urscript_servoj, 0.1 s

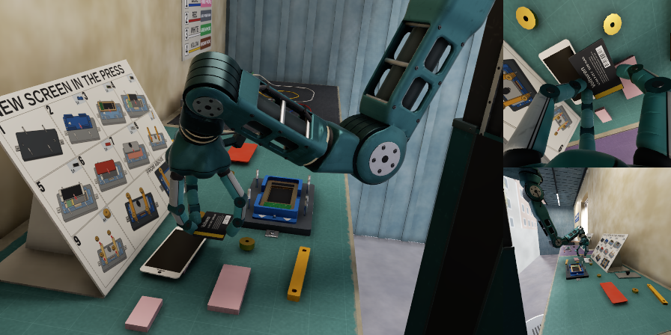R joints 0 17 103 -44 -112 -110, 458 -69 69, 1 0 -100, 0 100 0, 33, tips 0 -10 153, 48 28 153, -9 5 153. Torso joints 733. Base. Camera 599 518 408, -34 -87 -37, -94 34 5
servoj([-0.0023, 0.2921, 1.8026, -0.7662, -1.9619, -1.9180])
rq_move(198)
set_thumb([0.000, -0.010, 0.153])
set_index([0.048, 0.028, 0.153])
set_middle([-0.009, 0.005, 0.153])
set_torso([0.733])
set_base([0.000, 0.000, 0.0000])

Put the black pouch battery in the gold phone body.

servoj([0.1104, 0.1818, 1.9887, -0.7627, -1.9545, -2.0562])
rq_move(222)
set_thumb([0.000, -0.006, 0.151])
set_index([0.036, 0.021, 0.152])
set_middle([-0.004, 0.002, 0.151])
set_base([0.000, 0.000, 0.0003])
